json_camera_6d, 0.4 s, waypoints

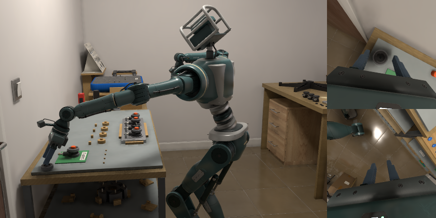R 110 -135 2264, 2 97 24, -88 -10 47, 31. L -486 205 1398, -45 89 4, -35 -22 91, 66. Base. Camera 585, -2 -97 -24
{"right": {"position": [0.110, -0.135, 2.264], "rotation": [-0.478, 0.220, -0.850, -0.878, -0.097, 0.469], "gripper": 0.031}, "left": {"position": [-0.486, 0.205, 1.398], "rotation": [-0.823, -0.392, -0.411, -0.350, -0.220, 0.911], "gripper": 0.066}, "base": [0.000, 0.000, 0.000]}

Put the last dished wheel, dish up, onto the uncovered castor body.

{"right": {"position": [0.110, -0.135, 2.264], "rotation": [-0.478, 0.220, -0.850, -0.878, -0.097, 0.469], "gripper": 0.031}, "left": {"position": [-0.486, 0.227, 1.404], "rotation": [-0.822, -0.393, -0.412, -0.351, -0.220, 0.910], "gripper": 0.066}, "base": [0.000, 0.000, 0.000]}
